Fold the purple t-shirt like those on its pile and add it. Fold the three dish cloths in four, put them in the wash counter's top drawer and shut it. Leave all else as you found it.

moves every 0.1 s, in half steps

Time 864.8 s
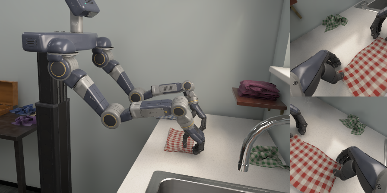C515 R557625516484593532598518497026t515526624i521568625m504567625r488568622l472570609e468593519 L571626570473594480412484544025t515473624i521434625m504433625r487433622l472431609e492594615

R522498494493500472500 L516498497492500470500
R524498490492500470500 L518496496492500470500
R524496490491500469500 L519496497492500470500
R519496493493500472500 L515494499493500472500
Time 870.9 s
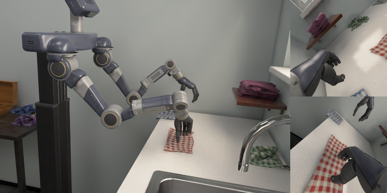C515 R547623538503600499533500594068t515505624i521588625m504588625r488589622l473588609e468594518 L568597618508600497407508537040t515480624i521426625m504426625r487425622l472423609e485601630

R497516504500500500500 L500492551502496499500
R495518504 L500494551501496497500
R495516504 L500494549499494498500
R497512504 L500496540
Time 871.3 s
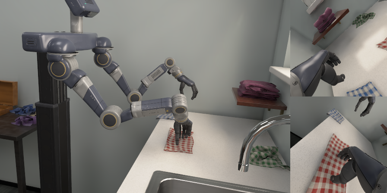C515 R547626539503600499533500594068t515505624i521588625m504588625r488589622l473588609e467595518 L569596629509600497406509533040t515480624i521426625m504426625r487425622l472423609e486601634

R496508502 L500496527
L499498512
hold
hold
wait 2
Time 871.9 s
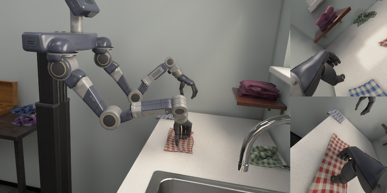C515 R547627539503600499533500594068t515505624i521588625m504588625r488589622l473588609e466595519 L569596631509600497406509533040t515480624i521426625m504426625r487425622l472423609e486600635

hold
L496498497
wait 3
L497498499500498500500
R497502499
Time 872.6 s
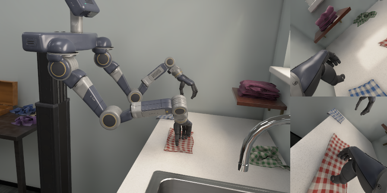C515 R547627539503600499533500594068t515505624i521588625m504588625r488589622l473588609e466595519 L569596631509600497406509533040t515480624i521426625m504426625r487425622l472423609e486600635

hold
hold
R497500499
R497502499
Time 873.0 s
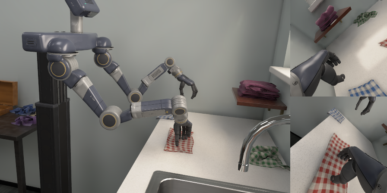C515 R547628539503600499533500594068t515505624i521588625m504588625r488589622l473588609e466595519 L569596631509600497406509532040t515480624i521426625m504426625r487425622l472423609e486600635

R497502499
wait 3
R497502499m500501500
hold
R497502499
L499498498
hold
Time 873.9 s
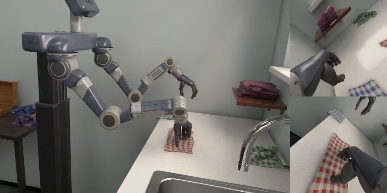C515 R547628539503600499533500594068t515505624i521588625m504588625r488589622l473588609e466595519 L569596631509600497406509532040t515480624i521426625m504426625r487425622l472423609e486600635

R497504499
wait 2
R498502501
R499502503500502500500i500501501
R499504507500504500500
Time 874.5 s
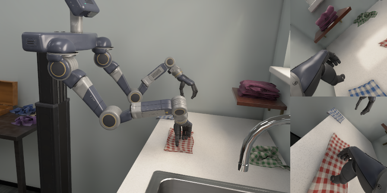C515 R547628539504600499534500594069t515505624i521588626m504588625r488589622l473588609e466595519 L569596631509600497406509532040t515480624i521426625m504426625r487425622l472423609e486600635

R498504510498508501500t501501501
R499504516498512501500i501501500
R500504522498514501500
R502504526498518501500t500504500i500502500m500499500r500496500l500499500
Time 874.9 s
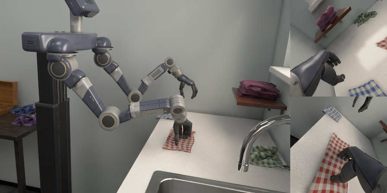C515 R548628543503600498543500591068t515505625i521588626m504589625r488589622l473588609e465597520 L569596631509600497406509532040t515480624i521426625m504426625r487425622l472423609e486600635

R502504530500522500500t500511500i500498500m500497500
R501506533500524500500t501518499i499494500m500495500
R500506536498524501500t501518498i500492500m500494500r500498500l499501499
R501506538498526501500t501511498i500494499m500494499r500495500l499498499
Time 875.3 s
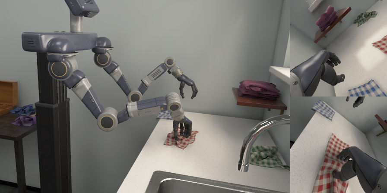C515 R548628550503600498558500582044t516523624i521580626m504583625r488584622l474583611e462599524 L569596631509600497406509532040t515480624i521426625m504426625r487425622l472423609e486600635

R500506536500528500500t500505499i500495499m500492500r500490500l499494498
R498506537500528500500i500497500m500493500r500490500l499492498
R498506537500526500500t500499500r500492500l499494499 L497498499
R497506535499526503500m500497500r500495500l500496500
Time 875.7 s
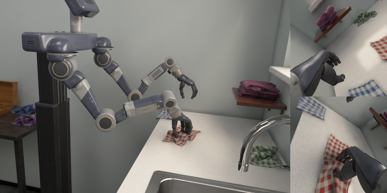C515 R549628558503600498573500568035t515524623i520574625m504575625r488573622l472575609e459602528 L569596631509600497406509532040t515480624i521426625m504426625r487425622l472423609e486600635

R498506532499528503500t500498501m500498500r500496500l500497500
R496506533498528501500m500498500
R496506533500526500500l500498500
R496506533500526500500i501501500m500498500r500498500l500498500
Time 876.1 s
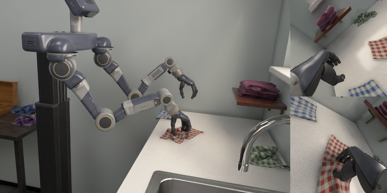C515 R549628565502600497586500552036t514522624i520574625m504573625r488570622l472572609e457603532 L569596631509600497406509532040t515480624i521426625m504426625r487425622l472423609e486600635

R495506531498528501500
R495506531498528501500
R495506531500526500500
R494506529500526500500l500499500
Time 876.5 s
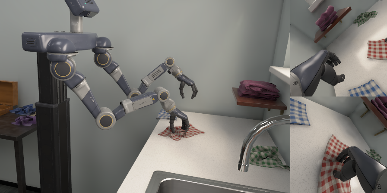C515 R549628571501600496594500534035t514522624i521573625m504572625r488568622l472571609e456603536 L569596631509600497406509532040t515480624i521426625m504426625r487425622l472423609e486600635

R493506530500528500500
R493506530500528500500
R492506529500526500500
R491506527500526500500
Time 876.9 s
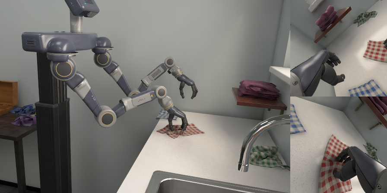C515 R548628577501600496599500514035t514523624i521573625m504572625r488568622l472570609e456602541 L569596631509600497406509532040t515480624i521426625m504426625r487425622l472423609e486600635

R489506528501528502500
R489506528501528502500
R489506528500526500500
R488506526498526501500
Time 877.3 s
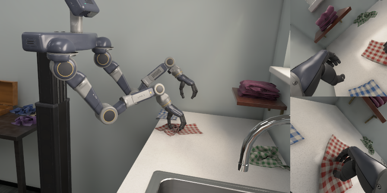C515 R547628583500600497600500494035t514523624i521574625m504572625r488568622l472570609e456600545 L569596631509600497406509532040t515480624i521426625m504426625r487425622l472423609e486600635

R486506527498528501500
R488506526500528500500
R487506524500524500500
R487506520500522500500
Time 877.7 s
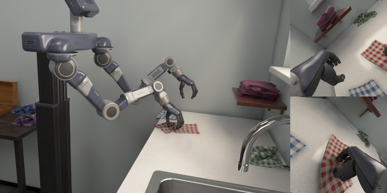C515 R545628588499600496597500475035t514523624i521574625m504572625r488568622l472570609e457597551 L569596631509600497406509532040t515480624i521426625m504426625r487425622l472423609e486600635

R488506517501520502500
R489506514501516502500
R489506510498512501500
R492506506498510501500
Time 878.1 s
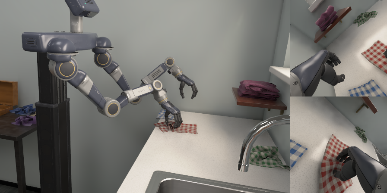C515 R544628591499600496593500464035t514524624i521575625m504572625r488568622l472570609e458595554 L569596631509600497406509532040t515480624i521426625m504426625r487425622l472423609e486600635

R494506505
R493506504501504502500
hold
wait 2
Rt501497501i500501501m500502501r500502500l500502501
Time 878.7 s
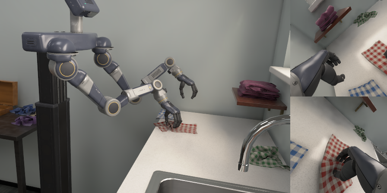C515 R543628592499600496592500462035t514523624i521575625m504572625r488569622l472570609e458594555 L569596631509600497406509532040t515480624i521426625m504426625r487425622l472423609e486600635

Rt501489501i500507501m500509501r500511501l500509501
Rt500481501i500514501m500517501r500520500l500517500
Rt500481500i500516500m500518500r500517500l500518498
Rt500484499i500515499m500515499r500513499l501511498
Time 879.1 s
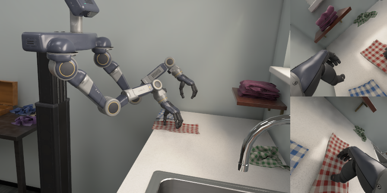C515 R543628592499600496592500462068t515505625i521588626m504589626r488588622l472589609e458594555 L569596631509600497406509532040t515480624i521426625m504426625r487425622l472423609e486600635

Rt501489499i500510499m500510499
Rt501493499i500507499m500507499l501502500
hold
Rt500504500i500498500m500499500r500496500l500499501
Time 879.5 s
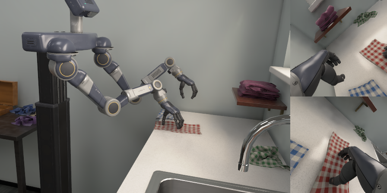C515 R543628592499600496592500462083t515498624i521596625m504596624r488592622l473592608e458594555 L569596631509600497406509532040t515480624i521426625m504426625r487425622l472423609e486600635

R496502497t500513501i500492501m500495501
Rt500520501i500488501m500493501
R496502497m500493501r500497500l500498500
Rt500508500m500495500r500496500l499497500
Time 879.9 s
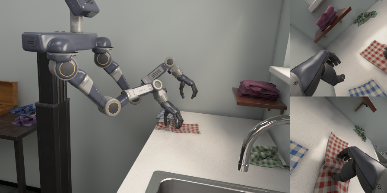C515 R543628592498600496592500462058t515514625i521586626m504589625r488587622l473587610e458594555 L569596631509600497406509532040t515480624i521426625m504426625r487425622l472423609e486600635

R495502498i500495500m500495500r500493500l499495500
Rt500500499m500495499r500493500l499496499
Ri500496500m500495500r500494500l499497498
Rr500495500l500497498
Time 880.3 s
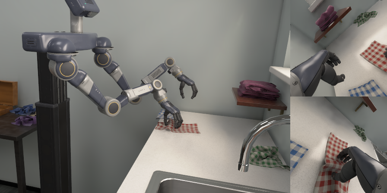C515 R543628592498600496592500462053t515515624i521583626m504583625r488579622l473579610e458594555 L569596631509600497406509532040t515480624i521426625m504426625r487425622l472423609e486600635

Ri500497500m500497500r500496500
R495502498l500498500
Rt500499500i500497500r500498500
Rm500499500
Rl500499500
Rr500499500
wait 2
Rt500498501i501500500m500502501r500502500l500502500
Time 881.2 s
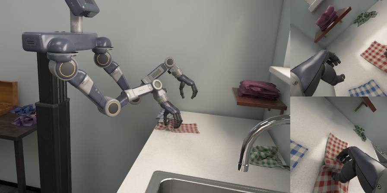C515 R543628591498600496592500462051t515514624i521581626m504580625r488575622l472577609e458594555 L569596631509600497406509532040t515480624i521426625m504426625r487425622l472423609e486600635

Rt500490501i500509501m500510501r500512501l500511499
R496504500502500499500t500481500i500518500m500519500r500521501l500521496
R496504500t500481499i500519499m500519499r500519500l500521494
R495504498501502502500t500487499i500515498m500515499r500516498
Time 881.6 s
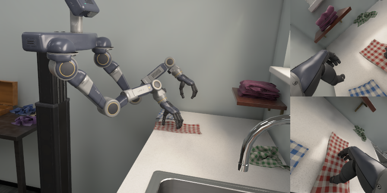C515 R542628592499600497592500462085t515497625i521597626m504596625r488594623l472596606e458595555 L569596631509600497406509532040t515480624i521426625m504426625r487425622l472423609e486600635

R496502497t500493499i500509498m500511499l500505498
R497500499500502500500t500496499r500505499
Rt500499500i500499500m500504500
R497500499500502500500t500502500i500499500m500501500r500498500l500501500
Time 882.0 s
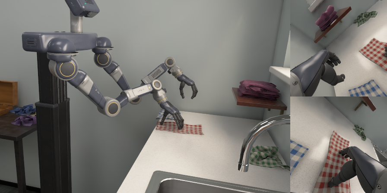C515 R542628592499600497592500461096t515490624i521605624m504606625r488603621l472602604e458595555 L569596631509600497406509532040t515480624i521426625m504426625r487425622l472423609e486600635

R496500497t500508502i500497501m500496501r500496500l500497502
R495500498502502499500t500513503i500495502m500494501
Rt501509502i500496501
Rt501504501i500499501
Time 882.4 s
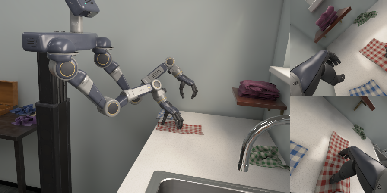C515 R542628592499600497591500459088t514499626i521601626m504602625r488599621l472599605e458595555 L569596631509600497406509532040t515480624i521426625m504426625r487425622l472423609e486600635

Rt501500500m500499500
hold
Rt501499500r500499500
Rt501498499i500501500
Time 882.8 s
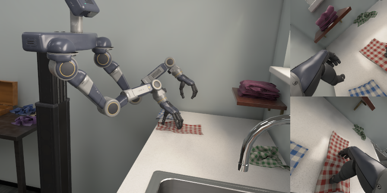C515 R542628592499600497591500459088t514498626i521601625m504601625r488599621l472599605e458595555 L569596631509600497406509532040t515480624i521426625m504426625r487425622l472423609e486600635

Rt501508500i500496501m500497500
R497500499t501524501i500488503m500493501
R497496499t502540497i499479503m500488500r500499500l500499501
R496492497t502538495i499480502m500488500r500497500l500497501
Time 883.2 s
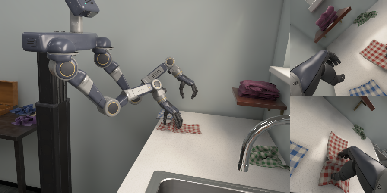C515 R542627592499600498591500459059t515519626i521590628m504594626r488598621l472598605e458594555 L569596631509600497406509532040t515480624i521426625m504426625r487425622l472423609e486600635

R498490496t502529491i500482498m500486498r500495500l500495502
R498484496500498500500t502522488i500477493m500479497r500487500l500490503
R497480499t503523487i500473490m500473496r500480500l500485501
R496480500t498484507i501493500m500498502r500495500l500497500
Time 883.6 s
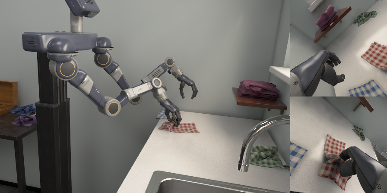C515 R542625592499600497592500460000t518552615i520564624m504569623r488584621l473584611e458594555 L569596631509600497406509532040t515480624i521426625m504426625r487425622l472423609e486600635

R495482498t497476509i501505502m500500502r500495500l500501499
R496484497502498499500m500498502r500495500l500499499
R496486497t499489502m500495500r500495500l500497500
R495490498i500502500m500495500r500495500l500497500
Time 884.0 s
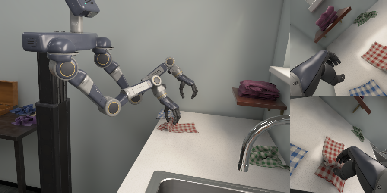C515 R542622591499600498592500461024t515529624i521568626m504567625r488577622l473581609e458594555 L569596631509600497406509532040t515480624i521426625m504426625r487425622l472423609e486600635

R495492498m500495500r500495500l500496500
Rm500495500r500495500
Rt500499500m500495500r500495500l500497500
Rm500495500r500495500l500496500
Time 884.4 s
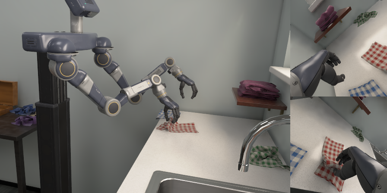C515 R541621591499600498592500461023t515527624i521569626m504561625r488571622l473577609e458594555 L569596631509600497406509532040t515480624i521426625m504426625r487425622l472423609e486600635

Rm500495500r500495500
R492506497500498500500m500495500r500495500l500496500
R488514497500494500500m500494500r500495500l500496500
R483522497502492499500m500494500r500495500l500496500
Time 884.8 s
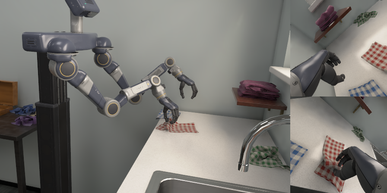C515 R540623591499600498593500463020t515527624i521569626m504555626r488565622l473572609e457595555 L569596631509600497406509532040t515480624i521426625m504426625r487425622l472423609e486600635

R483522497502492499500m500494500r500495500l500495500
R483520497500492500500m500494500r500495500l500495500
R485516496499494498500t501513497i500493498m500497498r500492500l500490500
Rt503528491i499484496m501494496l500488500
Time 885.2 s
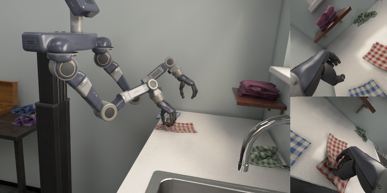C515 R537627591500600498595500468013t515529624i521567625m504548625r488558622l472565610e454600552 L569596631509600497406509532040t515480624i521426625m504426625r487425622l472423609e486600635

Rt505539482i499478493m501491494r500495500l500490500
R497500499r500497500
Rt503525486i500487495m501489494r500497500l500496500
Rt502524487i499485494m501489495r500497500l500497500
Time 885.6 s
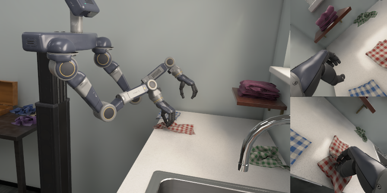C515 R537627591500600498595499468000t518545620i521558623m504545623r488552622l472554610e453600552 L569596631509600497406509532040t515480624i521426625m504426625r487425622l472423609e486600635

Rt502524487i499484494m501491496r500497500l500497500
Rt503522488i499481493r500496500l500496500
R497502499m500498499
Rt503522487i499480492
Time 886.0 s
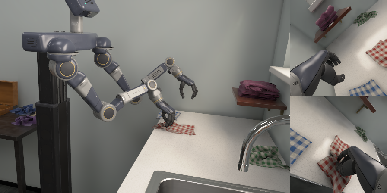C515 R537628591500600498595500468000t517549619i522560625m505538621r488548622l472550610e453600552 L569596631509600497406509532040t515480624i521426625m504426625r487425622l472423609e486600635

Ri498479491
R499504498
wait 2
R496502497
hold
R493502499501502502500
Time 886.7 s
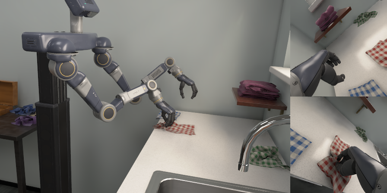C515 R537628591500600498595499468000t518550619i523560625m505538621r488547622l472549610e453600552 L569596631509600497406509532040t515480624i521426625m504426625r487425622l472423609e486600635

R486502503501504502500
R479502508501506502500
R475502508500508500500
R473504509498510501500
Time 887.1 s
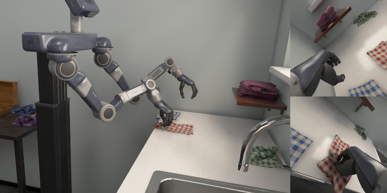C515 R534628592500600499593500464000t518550619i523560625m505538621r488547622l472549610e452600553 L569596631509600497406509532040t515480624i521426625m504426625r487425622l472423609e486600635

R473502509499510503500
R477502507501510502500
R480504505501508502500
hold
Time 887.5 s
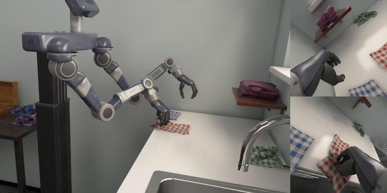C515 R530628594499600499591500458000t518550619i523560625m505538621r488547622l472549610e451600554 L569596631509600497406509532040t515480624i521426625m504426625r487425622l472423609e486600635

R494502501
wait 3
R495504498
hold
Le504498485
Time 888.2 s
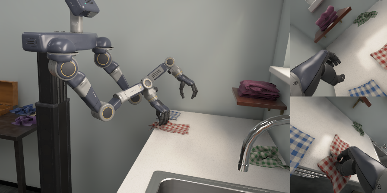C515 R529628594499600499591500458000t518550619i523560625m505538621r488547622l472549610e451600554 L569596631509600497406509532040t515480624i521426625m504426625r487425622l472423609e486600635

Le506498472
R496502497 Le505498473
R496496497500500500500 L495500498
R496486497500498500500 L491500500499500498500
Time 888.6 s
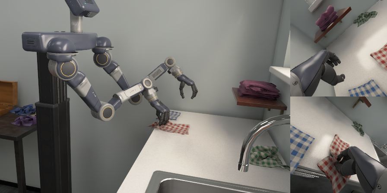C515 R529627594499600499591500458000t518550619i523560625m505538621r488547622l472549610e451600554 L569596631509600497406509532040t515480624i521426625m504426625r487425622l472423609e487600630

R498470496501496497500 L486504503498500496500
R502454490500494496500 L480508505499500494500
R503446483499492494500 L471510505498502492500
R506446477499488494500 L462512505495504489500
